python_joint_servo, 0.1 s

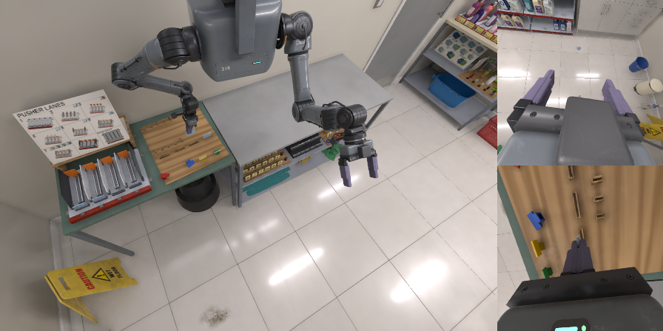R joints -42 50 -70 118 67 -55 -81, -57 -288 995, 5 -24 -97, -98 -21 0, 3. L joints 33 2 -9 105 19 -86 -10, 675 220 1427, 78 0 -62, 0 -100 0, 94. Torso joints 738. Base. Camera 853 -270 2075, -46 20 -87, 33 94 4
right.servo_j([-0.733, 0.881, -1.229, 2.055, 1.162, -0.967, -1.406])
right.gripper.move(0.003)
left.servo_j([0.576, 0.030, -0.158, 1.836, 0.337, -1.508, -0.178])
left.gripper.move(0.094)
torso.move(0.738)
base.move(0.000, 0.000, 0.000)

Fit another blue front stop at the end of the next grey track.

right.servo_j([-0.744, 0.902, -1.232, 2.091, 1.194, -0.968, -1.432])
right.gripper.move(0.000)
left.servo_j([0.575, 0.030, -0.159, 1.836, 0.337, -1.507, -0.178])
